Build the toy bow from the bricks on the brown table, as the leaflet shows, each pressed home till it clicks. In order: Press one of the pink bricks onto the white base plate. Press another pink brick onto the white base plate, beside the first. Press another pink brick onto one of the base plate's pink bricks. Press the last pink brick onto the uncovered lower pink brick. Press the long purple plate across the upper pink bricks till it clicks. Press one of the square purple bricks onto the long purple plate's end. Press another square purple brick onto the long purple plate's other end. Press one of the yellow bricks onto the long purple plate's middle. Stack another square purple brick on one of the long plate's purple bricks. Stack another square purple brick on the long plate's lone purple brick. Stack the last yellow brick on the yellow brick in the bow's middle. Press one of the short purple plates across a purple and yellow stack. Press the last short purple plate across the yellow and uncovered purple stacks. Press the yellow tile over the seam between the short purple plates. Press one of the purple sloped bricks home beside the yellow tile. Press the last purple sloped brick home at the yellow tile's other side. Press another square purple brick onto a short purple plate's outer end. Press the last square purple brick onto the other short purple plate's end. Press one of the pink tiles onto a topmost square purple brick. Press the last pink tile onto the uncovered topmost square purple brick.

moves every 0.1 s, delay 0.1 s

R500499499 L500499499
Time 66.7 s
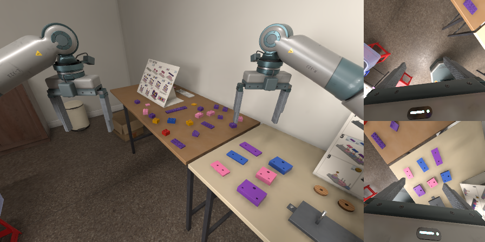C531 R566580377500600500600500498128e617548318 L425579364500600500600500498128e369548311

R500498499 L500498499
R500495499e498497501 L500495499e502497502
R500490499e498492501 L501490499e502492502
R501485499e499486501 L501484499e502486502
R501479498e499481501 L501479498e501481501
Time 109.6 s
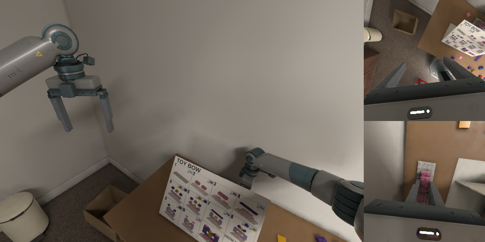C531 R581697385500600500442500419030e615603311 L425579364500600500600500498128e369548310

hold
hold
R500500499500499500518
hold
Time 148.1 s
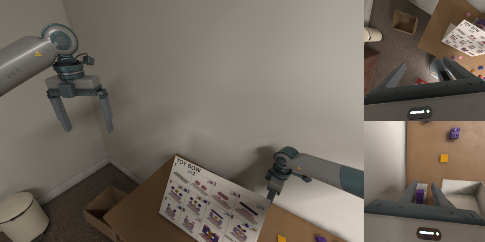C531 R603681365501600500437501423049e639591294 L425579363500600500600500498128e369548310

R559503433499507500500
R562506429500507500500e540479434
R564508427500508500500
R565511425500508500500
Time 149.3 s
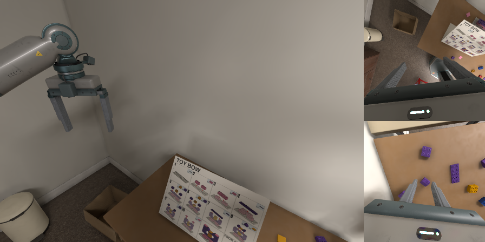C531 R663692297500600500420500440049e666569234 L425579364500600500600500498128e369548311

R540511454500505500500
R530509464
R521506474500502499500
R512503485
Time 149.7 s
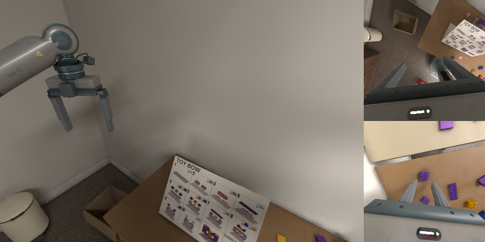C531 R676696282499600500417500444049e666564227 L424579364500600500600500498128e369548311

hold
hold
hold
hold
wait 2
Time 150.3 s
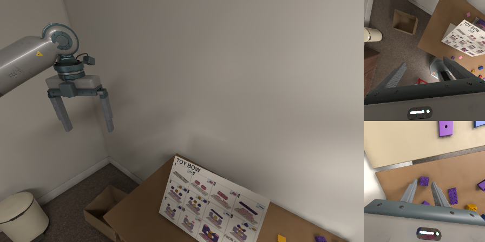C531 R678697280500600500416500445049e666564226 L424579364500600500600500498128e369548311

R498499500
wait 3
R499498499
hold
hold
R499508498
R500518498
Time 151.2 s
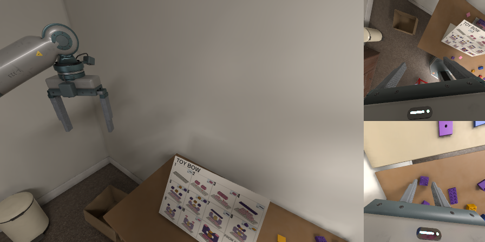C531 R678697280500600500416500445049e666564226 L424579364500600500600500498128e369548311

R500522498
R500519499
R500511498
hold
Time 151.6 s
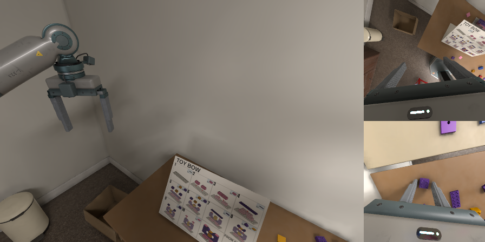C531 R678703279500600500416500445049e666567229 L424579364500600500600500498128e369548311

hold
hold
hold
hold
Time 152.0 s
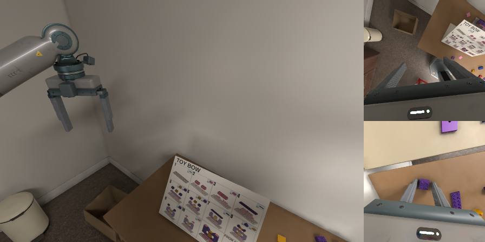C531 R678704279500600500416500445049e666568230 L424579364500600500600500498128e369548311

R499499500500500500460
R499498500500500500460
R499498499500500500469
hold
R499491499
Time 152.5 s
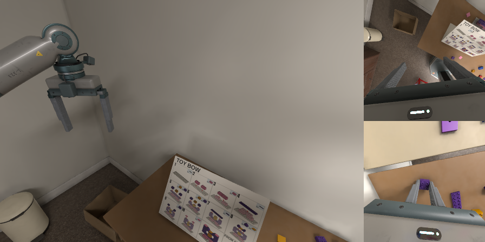C531 R678704280500600500416500445031e666568230 L424579364500600500600500498128e369548311

R499479499
R494469504
R486466512500499500500
R476468523500498500500
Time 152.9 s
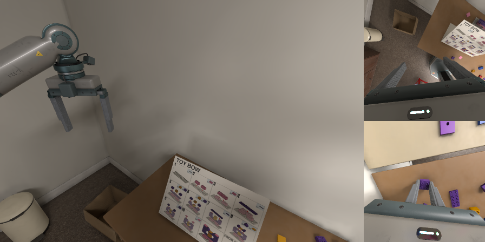C531 R678700280500600500416500445031e666565228 L424579364500600500600500498128e369548311

R466472534500497500500
R458475544500496500500
R452479551500496500500
R446481556500495500500
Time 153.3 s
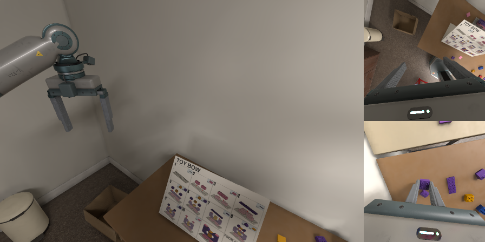C531 R669690290500600500418500443031e667564228 L424579364500600500600500498128e369548311

R442483561500495500500
R438485565500494500500e493530551
R435486568500494500500e489530560
R433487570500494500500
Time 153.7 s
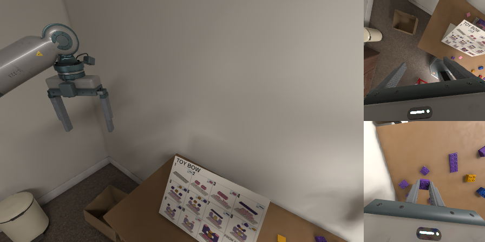C531 R650685309500600500421500438031e666572239 L425579364500600500600500498128e369548311

R431488571500494500500
R430490572500493500500
R429491573501493500500
R429493572501493500500
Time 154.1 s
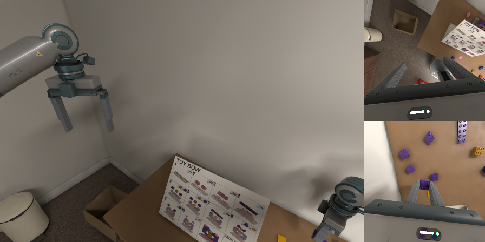C531 R628681333500600499426499433031e660581261 L425579364500600500600500498128e369548311

R428494572501494500500e452521580
R428496570501494499500
R429498568501494499500
R431500566501494500500
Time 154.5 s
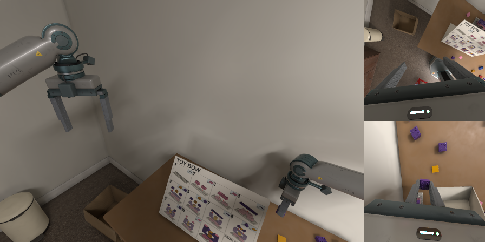C531 R605680357500600499431499427031e646589286 L425579364500600500600500498128e369548310

R434503564501494500500
R437506560501494500500
R441509556502495500500
R447512550502495500500
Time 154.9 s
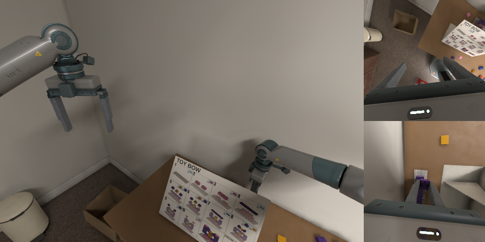C531 R583681379500600499437499423031e625594307 L425579363500600500600500498128e369548310

R454514543502496500500
R463514535501496500500
R473511526
R483510516
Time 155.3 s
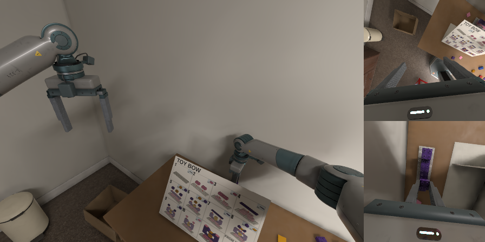C531 R567685394500600499441499420031e604597320 L425579363500600500600500498128e369548310

R492509508
R498508502
hold
R502502499501500500500
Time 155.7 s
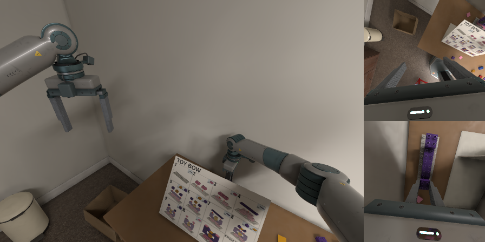C531 R563689399500600499442499419031e595598323 L425579363500600500600500498128e369548310

hold
hold
hold
R500499498
hold
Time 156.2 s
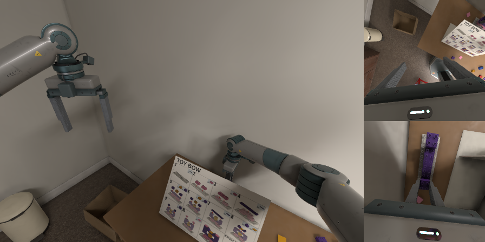C531 R563689399500600500442500419031e595599323 L425579363500600500600500498128e369548310

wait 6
R502499498
hold
hold
hold
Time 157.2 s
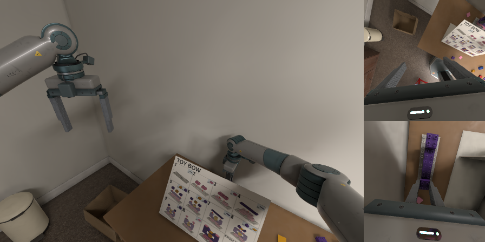C531 R563689399500600500442500419031e596599323 L425579363500600500600500498128e369548310

hold
R500500497
R500501497
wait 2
R501500498
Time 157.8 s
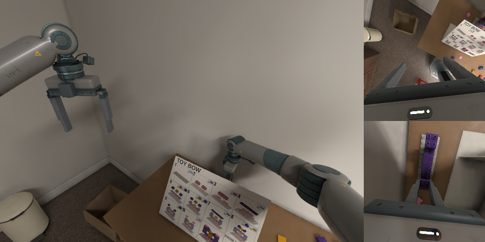C531 R563690398500600500442500419031e596599322 L425579363500600500600500498128e369548310

R500502498
R501507498
R500511498
R501511498
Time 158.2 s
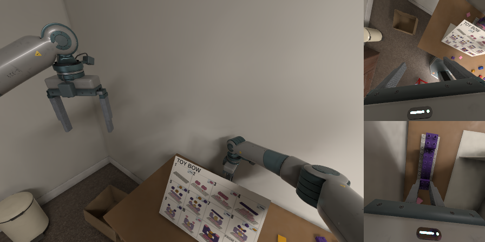C531 R563691399500600500442500419031e596599323 L425579363500600500600500498128e369548310

R501510498
R501507498
R501504498
hold
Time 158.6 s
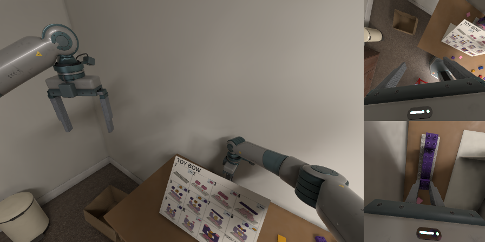C531 R563691399500600501442500419031e595600323 L425579364500600500600500498128e369549311

hold
hold
R501502498
R500500498
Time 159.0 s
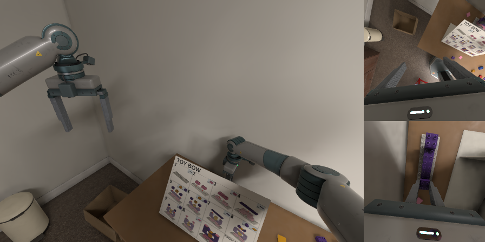C531 R563691399500600501442500419031e596600323 L425579364500600500600500498128e369548311

R499500499
hold
R498500499500499500500
R499500498
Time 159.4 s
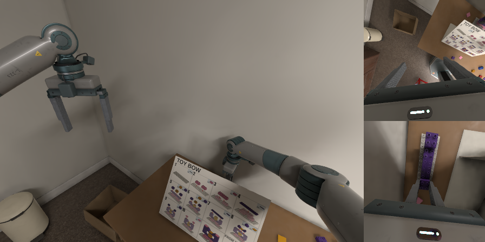C531 R563691399500600500442500419031e595599322 L425579363500600500600500498128e369548310

R500505498
R501510498
R501511498
hold
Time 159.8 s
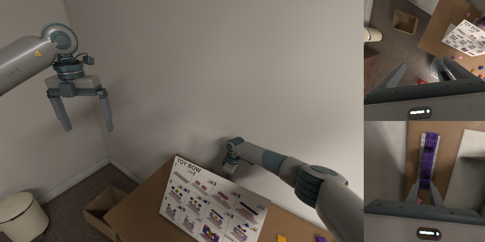C531 R563692399500600501442500418031e595600323 L425579363500600500600500498128e369548311

R501505498
R501501498
hold
hold
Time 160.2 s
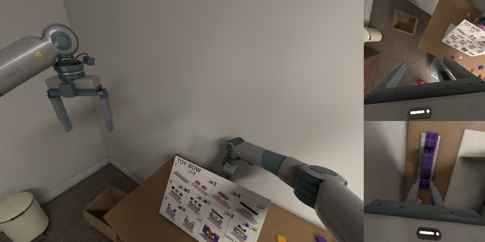C531 R563692399500600501442500418031e595600323 L425579364500600500600500498128e369548311

hold
hold
hold
hold
R501501498500500500518
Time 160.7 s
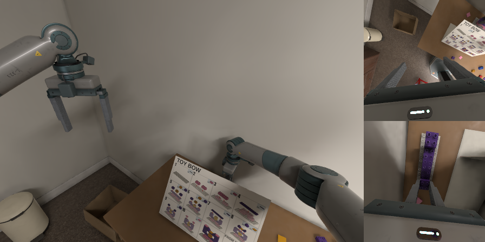C531 R563692399500600501442500418031e595600323 L425579363500600500600500498128e369548310

hold
hold
hold
R500491499
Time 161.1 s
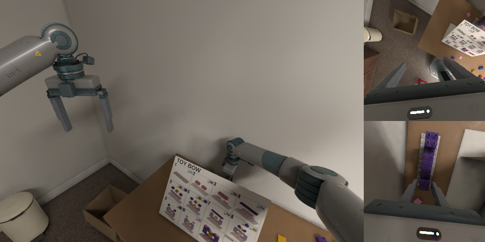C531 R562692398500600500442500418049e595600322 L425579363500600500600500498128e369548310

R500480499
R505472495500497501500
R515470486500492501500
R527473475500486502500
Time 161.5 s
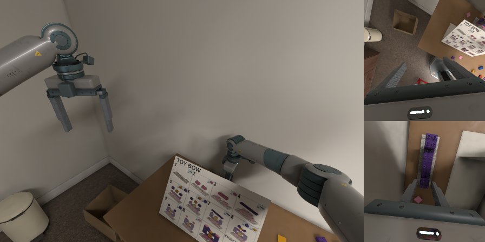C531 R563688398500600501443500418049e597598322 L425579363500600500600500498128e369548310

R538475465501481503500
R546479456501477503500
R551483447501474503500
R553487439500471503500
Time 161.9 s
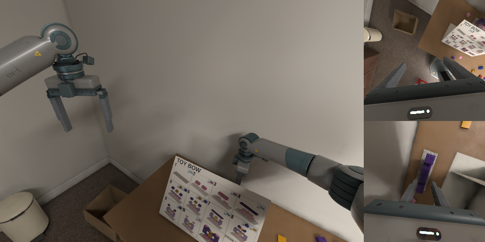C531 R573679389498600502459501409049e616593314 L425579363500600500600500498128e369548310

R553491432499470503500
R550495426499470503500
R546500420499470502500
R541505415499471501500
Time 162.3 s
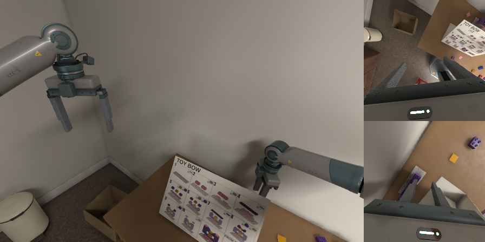C531 R590676368494600501491501400049e638590296 L425579363500600500600500498128e369548310

R537509411499472500500
R532513408499473500500
R528516406499474499500e533485436
R524518406499476499500e528482439
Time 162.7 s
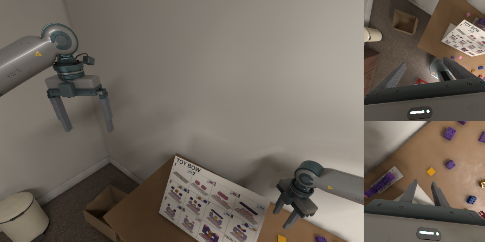C531 R603679340494600500523501403049e654586274 L425579364500600500600500498128e369548310

R521519407499477498500
R519520409500478498500
R516521412500479498500
R514521416500481499500
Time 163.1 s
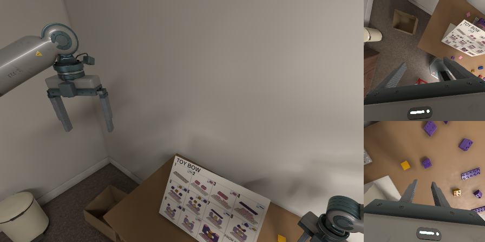C531 R610685310497600498549500413049e662580253 L425579364500600500600500498128e369548311

R512520422501482499500
R510518429501484499500
R508516437501486499500
R506513449501489499500
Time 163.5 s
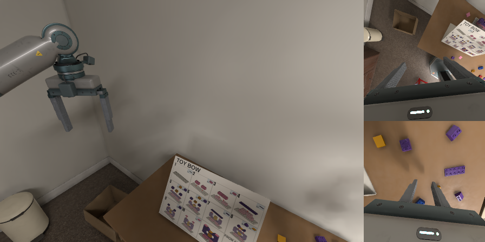C531 R615692284499600499566500425049e666574238 L425579364500600500600500498128e369548311

R505510462500492499500
R503506476500495499500
R501503487
R500501494
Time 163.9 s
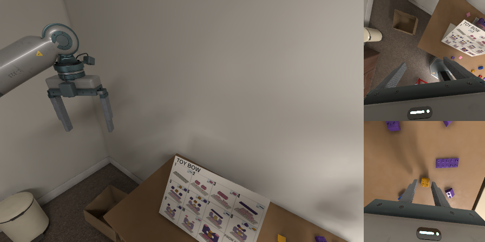C531 R617696270500600500574500433049e666571232 L425579364500600500600500498128e369548311

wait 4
R499499500
hold
hold
R499509501
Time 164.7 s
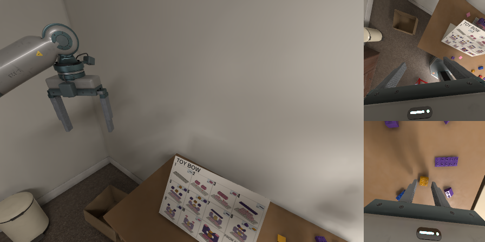C531 R617697269500600500574500433049e666571232 L425579364500600500600500498128e369548311

R500518501
R500522501
R500519500
R500512499
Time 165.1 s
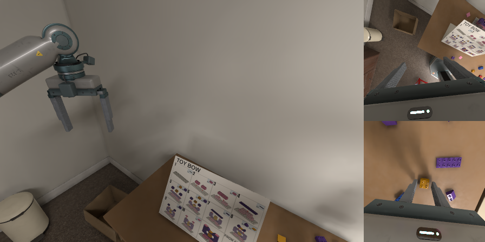C531 R617702269500600500575500433049e666574234 L425579364500600500600500498128e369548311

hold
hold
hold
hold
R500499500500500500460
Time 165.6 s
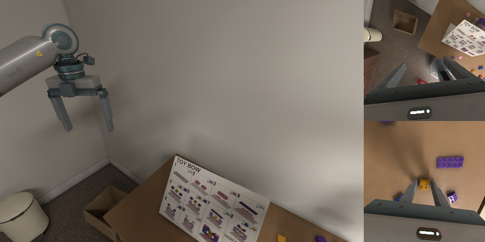C531 R617704269500600500574500433049e666576236 L425579364500600500600500498128e369548311

R500499500500500500460
R499499500500500500467
R499499499
R499497499
R500486499
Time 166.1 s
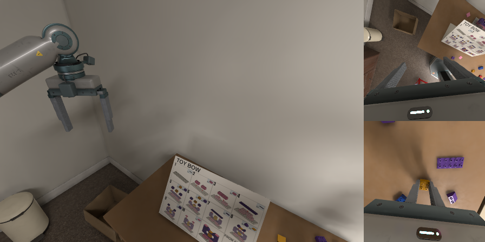C531 R617704269500600499574500433031e666576236 L425579364500600500600500498128e369548311

R500473501
R498465512500503500500
R495464524500506501500
R492467541499510501500
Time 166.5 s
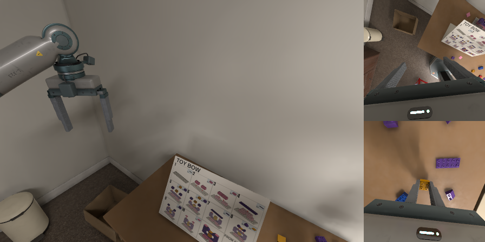C531 R617698270500600500574500433031e666572233 L425579364500600500600500498128e369548311

R491470554499514501500
R489472566499517501500
R488474574499519502500e493517542
R485476581499521502500e490518552
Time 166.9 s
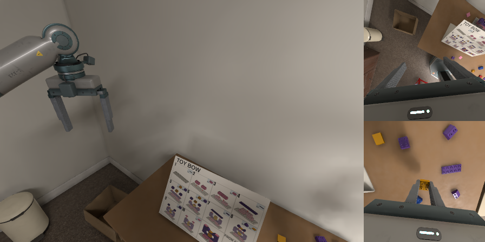C531 R615688287499600499564500423031e666573238 L425579364500600500600500498128e369548311

R483477586499523502500e486519559
R481480590500524501500e481520565
R479482592500525501500e476520568
R477485593501527501500e471519570
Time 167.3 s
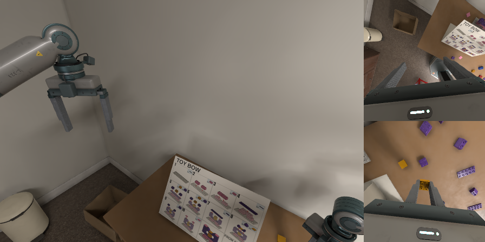C531 R610681314496600497542499409031e662579255 L425579364500600500600500498128e369548311

R474487593501528501500
R470490591501529500500
R467493588501530499500
R463498582501531498500
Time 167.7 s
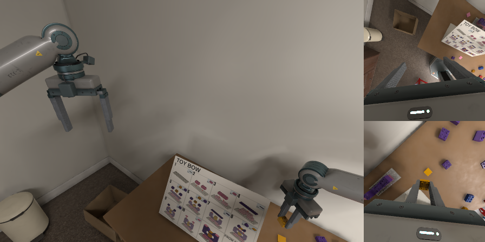C531 R602676345494600498512499401031e652585278 L425579364500600500600500498128e369548311

R459502576501532498500
R456508567501531497500
R456512559501531497500
R459519549501528497500
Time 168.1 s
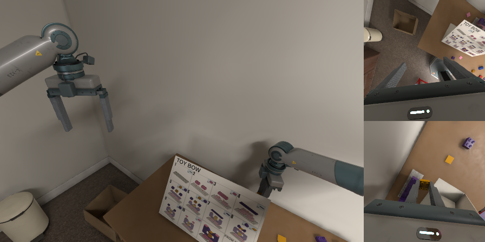C531 R589677371495600499476498403031e635591299 L425579363500600500600500498128e369548310

R465523540501525497500
R475525529500519497500
R485523519500514497500
R493519510501508498500
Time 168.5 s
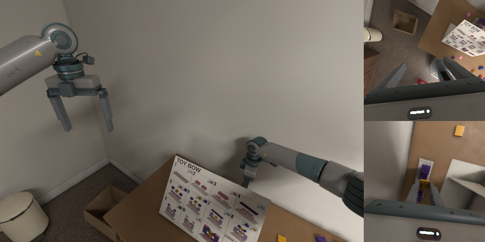C531 R577683386498600500449499414031e617596312 L425579363500600500600500498128e369548310

R498514504501504499500
R500508500
hold
hold
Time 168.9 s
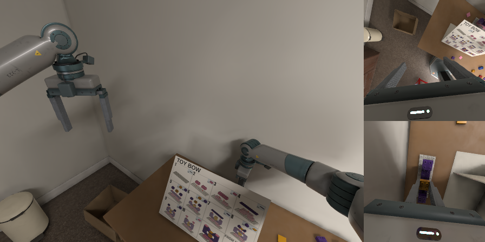C531 R575689389500600500443500418031e612599315 L425579363500600500600500498128e369548310

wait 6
R501499499
hold
R501499498
R501499498
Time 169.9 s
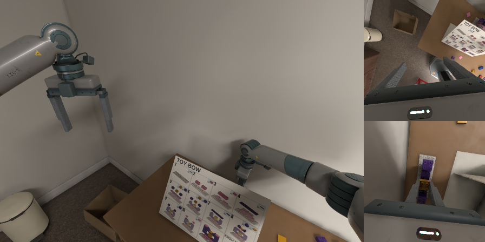C531 R576689389500600500443500418031e612599315 L425579363500600500600500498128e369548310

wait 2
R500499499
hold
R500503499
R500511499
R500515499
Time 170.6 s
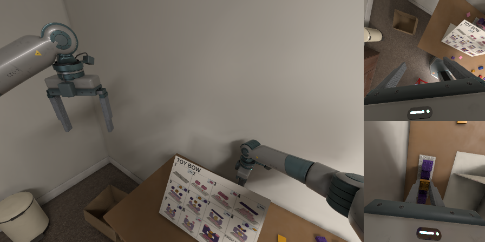C531 R576689389500600500443500418031e612599315 L425579363500600500600500498128e369548310

hold
R500506499
R501502499
R501500498
